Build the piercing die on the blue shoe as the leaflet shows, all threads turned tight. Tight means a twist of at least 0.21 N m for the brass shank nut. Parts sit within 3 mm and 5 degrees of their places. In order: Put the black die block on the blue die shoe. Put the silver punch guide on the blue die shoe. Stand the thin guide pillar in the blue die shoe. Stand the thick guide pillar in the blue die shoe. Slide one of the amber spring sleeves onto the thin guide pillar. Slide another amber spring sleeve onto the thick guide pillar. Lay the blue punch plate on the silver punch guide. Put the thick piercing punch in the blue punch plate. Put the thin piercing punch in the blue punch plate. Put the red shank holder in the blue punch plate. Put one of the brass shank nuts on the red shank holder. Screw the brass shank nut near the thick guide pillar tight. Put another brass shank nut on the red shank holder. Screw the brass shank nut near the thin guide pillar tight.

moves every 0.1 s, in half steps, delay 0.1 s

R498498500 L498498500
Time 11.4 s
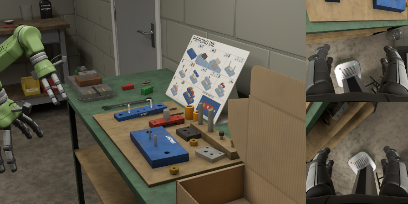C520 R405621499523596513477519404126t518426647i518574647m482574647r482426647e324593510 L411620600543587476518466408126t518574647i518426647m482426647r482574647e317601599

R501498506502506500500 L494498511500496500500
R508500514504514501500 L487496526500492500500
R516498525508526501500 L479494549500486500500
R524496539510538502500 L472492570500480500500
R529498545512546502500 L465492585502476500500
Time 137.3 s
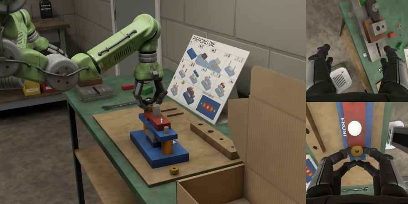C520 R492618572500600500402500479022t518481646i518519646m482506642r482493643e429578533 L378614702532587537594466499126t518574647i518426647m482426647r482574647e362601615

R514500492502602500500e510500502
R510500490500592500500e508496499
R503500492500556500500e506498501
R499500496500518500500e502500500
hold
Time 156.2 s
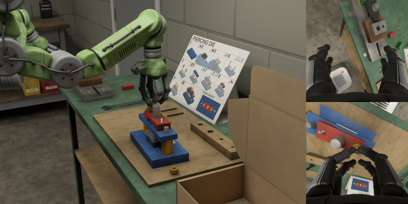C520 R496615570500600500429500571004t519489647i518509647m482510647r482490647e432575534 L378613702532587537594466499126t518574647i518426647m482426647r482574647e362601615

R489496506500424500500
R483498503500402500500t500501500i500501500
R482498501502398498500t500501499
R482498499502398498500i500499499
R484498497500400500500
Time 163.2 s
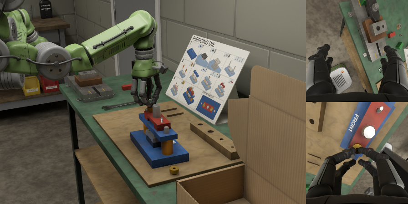C520 R490615571502600500428501431005t518490646i518511646m482510647r482490647e425568531 L378613702532587537594466499126t518574647i518426647m482426647r482574647e362601615

R513516504502620502500i500500502
R516516503502620502500
R516516499502620502500
R515516494504620503500i500500502
R514516492504612503500t500498501
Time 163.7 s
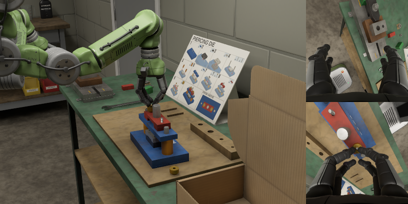C520 R494615571501600499406501534004t518490646i518510646m482510647r482490647e430573534 L378613702532587537594465499126t518574647i518426647m482426647r482574647e362601615

R509518493502570502500
R502518498502526502500i500502502
hold
Ri500503502
R500516498502502500500t500500501i500504502
R500506498502508500500
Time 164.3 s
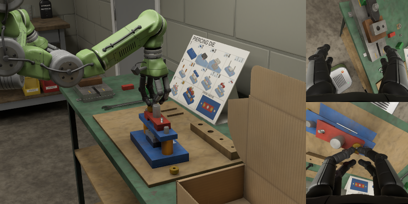C520 R496615571500600500428500569003t519489646i518508646m482510647r482490647e432575534 L378613702532587537594465499126t518574647i518426647m482426647r482574647e362601615

R500498500502504500500i500505502
R495496503502466500500
R489496506500424500500
R483498505500404498500
R479498503502398498500t500501499i500501500
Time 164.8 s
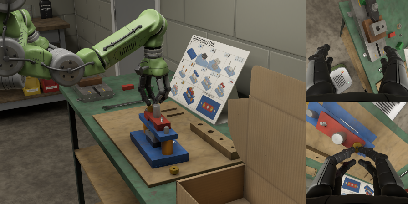C520 R495615572499600500412500548007t519489647i518512648m482510647r482490647e431573534 L379613702532587537594466499126t518574647i518426647m482426647r482574647e362601615

R482498497500398500500i500499499
R485500495500398500500
R485500493500398500500i500498499
R485500491500398500500
R488500488500398500500
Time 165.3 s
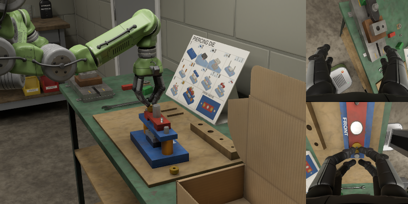C520 R491614571500600500411500455006t519490646i518511647m482510647r482490647e427569532 L378613702532587537594466499126t518574647i518426647m482426647r482574647e362601615

R488500486500398500500
R491502484502398500500
R495504483502408500500
R498510489500448500500
R498516498500498500500
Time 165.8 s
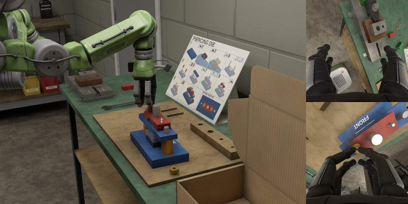C520 R488615568500600500484500401004t519490646i518510647m482510647r482490647e423565529 L378613702532587537594466499126t518574647i518426647m482426647r482574647e362601615

R501516506500554500500
R504516513500598502500
R508516514499616504500t500499501
R512516512501620504500i500501501
R513516508502620502500
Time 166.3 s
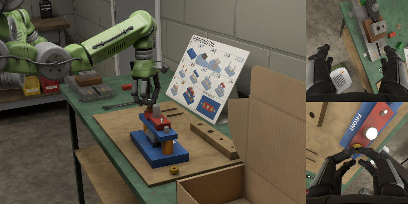C520 R489615570501600500436501423004t518490646i518510646m482510647r482490647e425568531 L378613702532587537594466499126t518574647i518426647m482426647r482574647e362601615

R513516504502620502500t500498501
R516516501502620502500
R516516499501620504500t500498501i500500502
R515516494502620502500
R514514492502614502500t500498502i500501502
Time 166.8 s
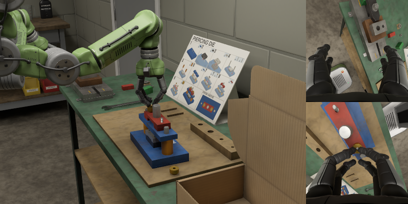C520 R494615572501600499403501523004t518490646i518510646m482510647r482490647e430573534 L378613702532587537594465499126t518574647i518426647m482426647r482574647e362601615

R507506493502576502500t500498502
R503498496i500503502
R496496501502470500500
R489496504502424498500
R483498505502404498500t500500499e483480495 Le500500500
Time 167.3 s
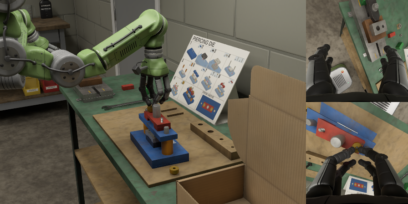C520 R496615571500600500422500562006t519488648i518510648m482510647r482490647e432574534 L379614702532587537594466499126t518574647i518426647m482426647r482574647e362601615

R481498503500398500500t500501499i500501500
R482498499500398500500i500500499
R485500495500398500500
R485500493500398500500i500499499
R485498491502398500500
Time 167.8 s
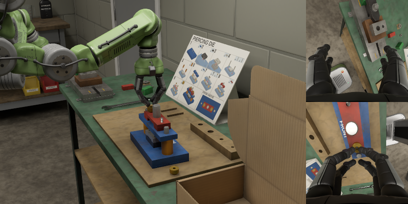C520 R491615572500600500404500473006t519489647i518511647m482510647r482490647e428570532 L378613702532587537594466499126t518574647i518426647m482426647r482574647e362601615

R486500487502398500500
R488500486500400500500
R493502485500400498500
R494506485500406498500
R496512489500448500500
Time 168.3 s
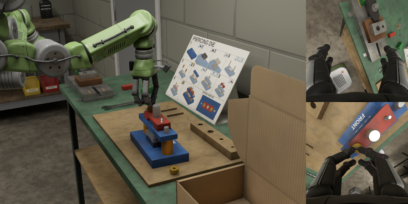C520 R488615569500600500468500405006t519489647i518511647m482510647r482490647e423565530 L378613702532587537594466499126t518574647i518426647m482426647r482574647e362601615

R498516498500500500500
R503516507500554502500i500501501
R506514513500596502500
R510514514502616502500
R512514512502620502500t500501499i500501502
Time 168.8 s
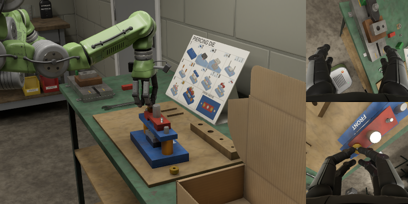C520 R489615569501600500455501411005t518489647i518510645m482510647r482490647e424567530 L378613702532587537594465499126t518574647i518426647m482426647r482574647e362601615

R513514508501620504500i500501502
R515514505501620504500
R516514501502620502500i500502503
R516514499502620500500
R517514495502620500500t500502500i500503504e514518502
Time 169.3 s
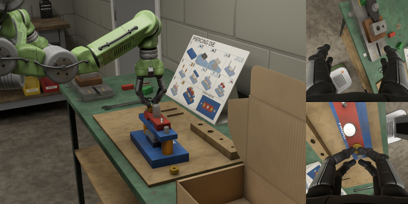C520 R493616572501600500400501501005t518488647i518509645m482510647r482490647e429572533 L378613702532587537594466499126t518574647i518426647m482426647r482574647e362601615

R515514493502612502500t500503500
R509504493502576502500i500505504
R503496496502530500500t501504499
R496496501502472498500i500507503
R489496506502424498500t501504498
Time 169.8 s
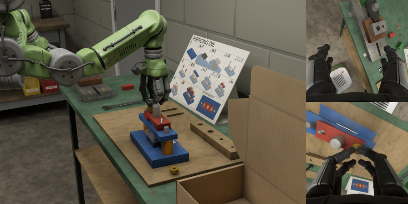C520 R496615570500600500429500570004t518488647i518508647m482510647r482490647e432574534 L378613702532587537594466499126t518574647i518426647m482426647r482574647e362601615

R483498505500404500500t500499500i500505501
R479500503500400500500
R482500499500398498500
R484500497500398498500i500501500
R485502493500400500500i500499499
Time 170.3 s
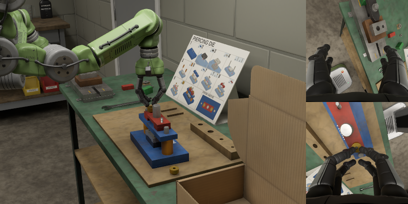C520 R492615572500600500400500492007t519490646i518513648m482510647r482490647e428570533 L378613702532587537594466499126t518574647i518426647m482426647r482574647e362601615

R487506492500408500500
R493512493500448500500i500498499
R499518496500496500500
R506518499500546500500i500498500
R512518502502580502500
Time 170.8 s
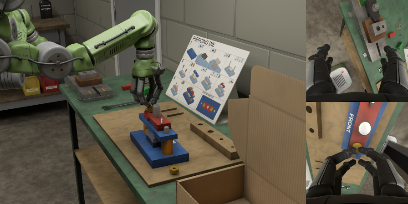C520 R490615571501600500421501438006t518490646i518512646m482510647r482490647e425568531 L378613702532587537594466499126t518574647i518426647m482426647r482574647e362601615

R516516503502594502500
R516516501502596502500
R515516496502596502500t500498501
R513516494502598502500t501497502
R512516490502598502500t501496502i500502502
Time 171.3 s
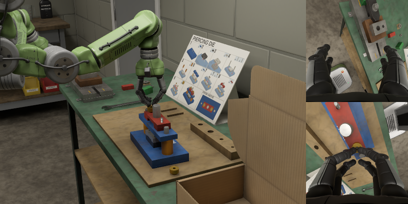C520 R493615572501600500401501515001t518492645i518509645m482510647r482490647e429572533 L378613702532587537594466499126t518574647i518426647m482426647r482574647e362601615

R510516488502592502500i500503502e507514497
R504516489502558502500t501495502i500504502
R497516491502522502500t501495503i500504503 L501498496
Rt501494503i500505503
Rt502494503
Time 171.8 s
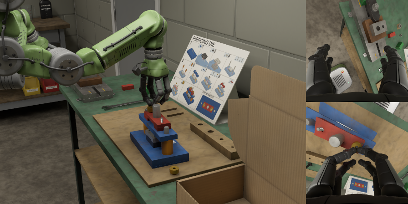C520 R496615571500600500427500568000t518492645i518508645m482510647r482490647e432573534 L378614702532587537594466499126t518574647i518426647m482426647r482574647e363601615

R497514493502504500500t502491503i500509503m500503500r500497500
R497506493502508500500t502484503i500517503m500508500r500492500
R495498493500504500500t502476502i500525502m500514500r500486500
R490496496500464500500t501474501i500527501m500513500r500487500
R487498504502420500500t499492499i500517500
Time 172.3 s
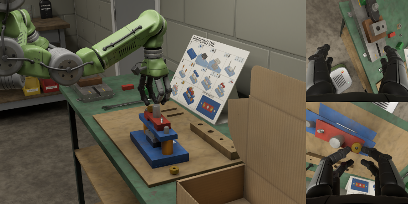C520 R496615571500600500426500567034t520473648i518524648m482520647r482480647e431573534 L378614702532587537594466499126t518574647i518426647m482426647r482574647e362601615

R483498505502398500500t499504499i500500499m500504500r500496500
R481498503500388500500t499508499i500493499
R482498499500386498500i500492499
R483500495500386498500
R483500491500390500500
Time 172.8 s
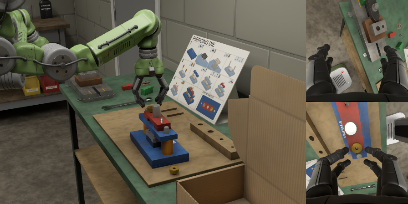C520 R491615572500600500404500474037t519474647i518527647m482526647r482474647e428569532 L378613702532587537594466499126t518574647i518426647m482426647r482574647e362601615

R486502489500402500500
R491510490500440500500
R497518495
R498520498
R500514498
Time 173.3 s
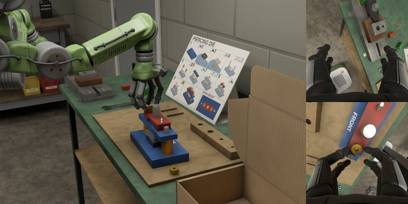C520 R489618570500600500434500425036t519474646i518526646m482526647r482474647e424568530 L378613702532587537594466499126t518574647i518426647m482426647r482574647e362601615

R500508498
hold
hold
Rt500503500i500498500m500497500r500503500
Rt500508500i500492500m500491500r500509500
Rt500512500i500489500m500488500r500512500
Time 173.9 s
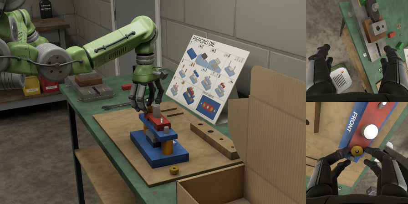C520 R489619570500600500434500425035t519475646i518525646m482525647r482475647e424569530 L378613702532587537594466499126t518574647i518426647m482426647r482574647e362601615

Rt500511500i500489500m500489500r500511500
Rt500506498i500491497m500491497r500509497
Rt500512493i500479490m500484491r500516491
Rt500518490i500471485m500479487r500521487
Ri500473487m500483490r500517490
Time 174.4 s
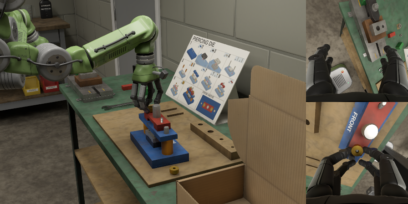C520 R489619570500600500434500425023t519481647i518520647m482509644r482491644e424569530 L378613702532587537594466499126t518574647i518426647m482426647r482574647e362601615

Rt500521491i500471487m500484492r500516492
hold
hold
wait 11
R498498500500502500500
R500498500500520500500
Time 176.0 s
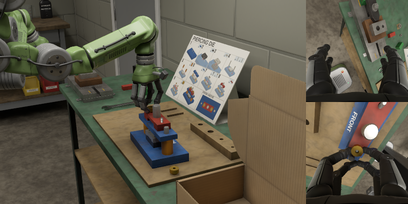C520 R489620570500600500433500425021t519482646i518519646m482505642r482495642e424569530 L378613702532587537594466499126t518574647i518426647m482426647r482574647e362601615

R502498502500536500500
R504498503500538500500
R502498502500532500500
R500498500500520498500
hold
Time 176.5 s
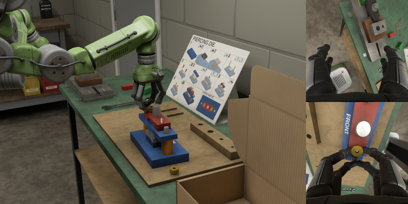C520 R490620571500600500415500447021t519482646i518519646m482505642r482495642e426570531 L378613702532587537594466499126t518574647i518426647m482426647r482574647e363601615

hold
R500498500500520500500
R504498501502538500500
R504498501502540500500
R502498500500532500500
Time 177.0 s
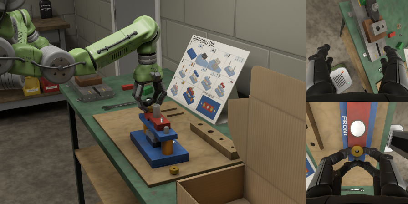C520 R491619572500600501407500464021t519482646i518519646m482505642r482495642e426571531 L378613702532587537594466499126t518574647i518426647m482426647r482574647e362601615

R500498500500518500500
R498498500500506500500
hold
hold
R502498498500520500500
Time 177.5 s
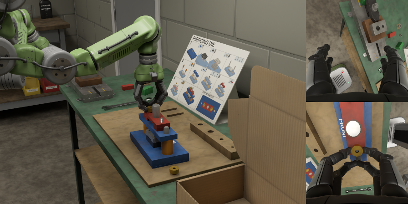C520 R491619572500600500403500475021t519482646i518519646m482505642r482495642e427572532 L378613702532587537594466499126t518574647i518426647m482426647r482574647e362601615

R504498499500540500500
R504498499500540500500
R504498501500532500500
R502498500500520500500
R498498498
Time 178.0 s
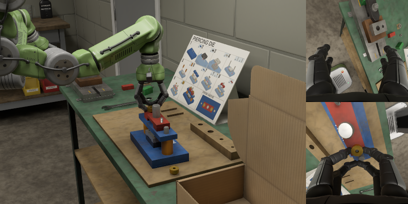C520 R493619572500600500400500503021t518482646i518519646m482505642r482495642e428573533 L378613702532587537594466499126t518574647i518426647m482426647r482574647e362601615

hold
hold
R500498498500516500500
R502498498500530500500e502498500
R503498496500530500500
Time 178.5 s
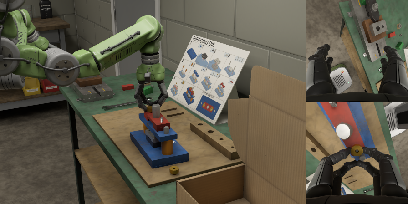C520 R493619572500600500401500512021t518482646i518519646m482505642r482495642e429573533 L378613702532587537594466499126t518574647i518426647m482426647r482574647e362601615

R501498496500526500500
R501498496500516498500
R498498498
Ri499470486
hold
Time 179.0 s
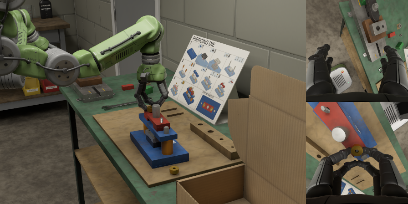C520 R494619572500600501403500526021t518482646i518519646m482505642r482495642e429573533 L378613702532587537594466499126t518574647i518426647m482426647r482574647e363601614

R498498498500502500500t501523490i499468484m500482490r500519490
R498498498500508500500t501524489i499466482m500480488r500521488
R500498498500514500500t501525489i499465482m500479488
R500498498500520500500i499465482
R501498496500524500500i499465482
R501498496500524500500i499466482
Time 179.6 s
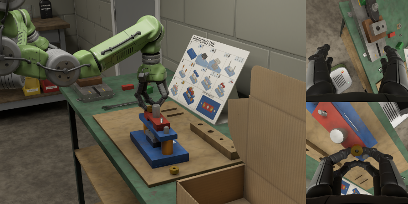C520 R494619572500600500407500537021t518482646i518518646m482505642r482495642e429574533 L378613702532587537594466499126t518574647i518426647m482426647r482574647e363601614

R501498496500522500500t501525488i499466482
Ri498466482
Ri498466482
Ri498466482
Ri498466482
Rt501519492i498473488m500484491r500516491
Rt500507498i499490497m500494498r500506498
R498496498t500499500i500501500m500501500r500499500
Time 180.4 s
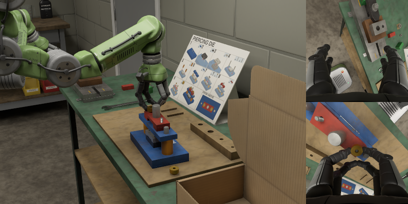C520 R495619571500600500412500547021t517481646i518518646m482505642r482495642e430574533 L378613702532587537594466499126t518574647i518426647m482426647r482574647e363601614

Rt500499500i500501500m500501500r500499500
Rt501499500i500501500m500501500r500499500
R498498498500502500500t500498500i500502500m500502500r500498500
Rt500495500i500505500m500508501r500492501
R498498500t501491500i500509500m500516503r500484503
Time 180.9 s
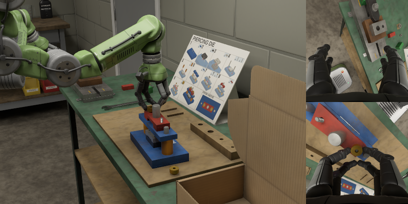C520 R495619571500600500412500548028t517478647i518522647m482508643r482492643e430574533 L378613702532587537594466499126t518574647i518426647m482426647r482574647e363601614

R498494500t501494500i500507500m500516503r500483503
R498480498t501498500i500503500m500513503r500487503
R499464494500498500500
R503448484500490500500m500504501r500496501
R507442469500478500500
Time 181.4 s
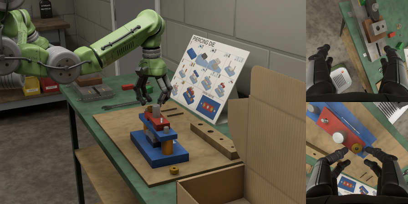C520 R495614571500600500411500546041t518472647i518528647m482526647r482474647e430572533 L378613702532587537594466499126t518574647i518426647m482426647r482574647e362601615

R516458440500456500500
R523484413500438500500m500501500
R527500401500430500500
R529510401498428500500
R526522405498428500500
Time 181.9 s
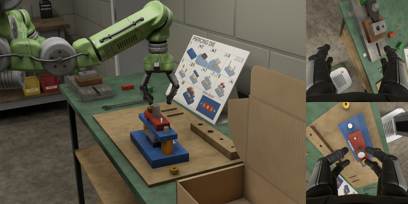C520 R501607551500600501400500498040t518472647i518528647m482528647r482472647e430564527 L378613702532587537594466499126t518574647i518426647m482426647r482574647e362601615

R526532407498430500500
R526542409500432500500
R523548413500434498500
R520558418498438498500
R521564426498444498500
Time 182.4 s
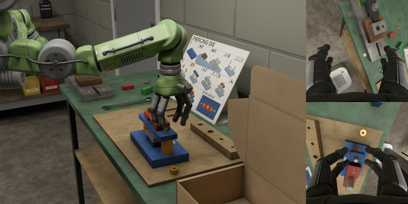C520 R508618527499600501422500438040t518472647i518528647m482528647r482472647e432564520 L378613702532587537594466499126t518574647i518426647m482426647r482574647e363601615

R517572438500454498500
R512574451500464498500
R507566471498478498500
R502552488
R500540498498498498500
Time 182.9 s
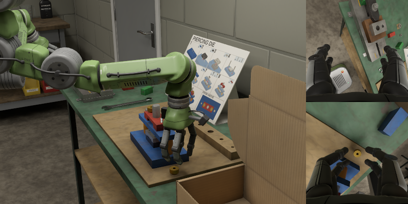C520 R512637514499600501447500415040t518472647i518528647m482528647r482472647e435570516 L379613702532587537594466499126t518574647i518426647m482426647r482574647e362601615

R498534502
R498522502
R500508500
hold
R498500500
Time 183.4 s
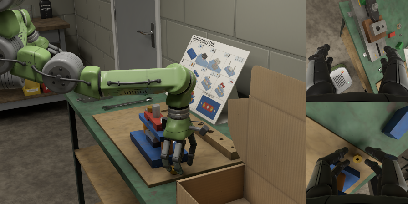C520 R512643514500600500447500415040t518472647i518528647m482528647r482472647e435573516 L378613702532587537594466499126t518574647i518426647m482426647r482574647e362601615

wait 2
R498498498
hold
R498500498t500504500i500497500m500497500r500503500
R498512500t500509500i500491500m500491500r500509500
R496522499t500512500i500488500m500488500r500512500
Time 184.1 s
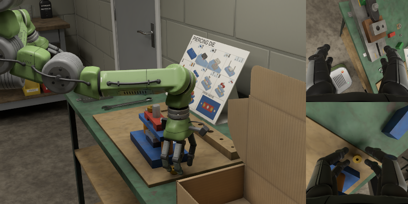C520 R512644514500600500447500415037t518474647i518527647m482527647r482474647e435573516 L378613702532587537594466499126t518574647i518426647m482426647r482574647e362601615

R496522497t500503499i500497499m500497499r500503499
R498516498t500506497i500492497m500492497r500508497
Rt500508496i500488495m500487495r500514495
Rt500511496i500485495m500484494r500517494
Rt500507498m500484495
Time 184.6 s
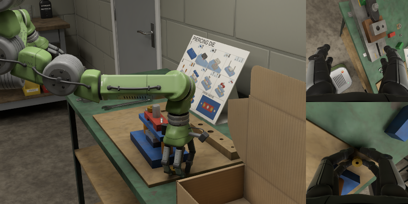C520 R512648514500600500447500415008t518487644i518512643m482520646r482481646e436574516 L378613702532587537594466499126t518574647i518426647m482426647r482574647e362601615

Ri500495499
Ri500499500
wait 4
R498498500
R498486498
R498470498
R498456498
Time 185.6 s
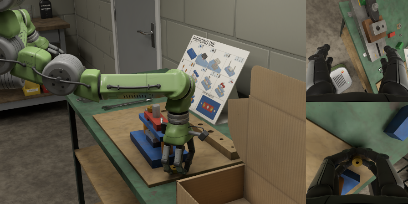C520 R512646514500600500447500415000t518492643i518506642m482519646r482481646e435574516 L378613702532587537594466499126t518574647i518426647m482426647r482574647e362601615

R498450500
R500448502
R499446506500498500500
R503434521500492500500
R503424539500486500500
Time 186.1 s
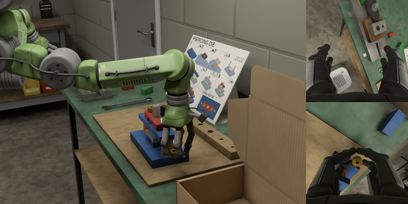C520 R512632515501600500448500415000t518492643i518506642m482519646r482481646e434570516 L378613702532587537594466499126t518574647i518426647m482426647r482574647e363601614

R504426560500480502500
R506436574500476502500
R508448583500474500500
R509460581502474500500
R506480562502480500500
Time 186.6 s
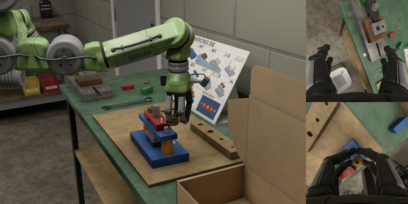C520 R514615534501600499467500406000t518492643i518506642m482519646r482481646e437562521 L378613702532587537594466499126t518574647i518426647m482426647r482574647e363601614

R503498539502488500500
R499506516
R498504502500498500500
hold
hold
